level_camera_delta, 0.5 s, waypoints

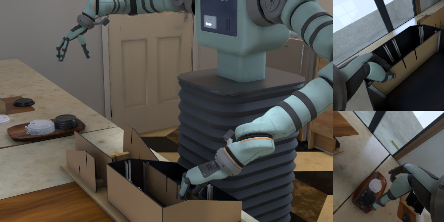R -322 279 1513, 0 100 0, -85 0 -52, 81, tips 13 -10 103, 18 89 104, 3 90 105. L 54 481 876, -23 93 28, 91 11 41, 0, tips 15 -34 105, 18 -47 106, 3 -44 104. Base. Camera 556, 0 30 95, 100 0 0

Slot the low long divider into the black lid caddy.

R500500500500500500500t500500500 L500500500500500500514t499511499i500490499m500489500 B500500500
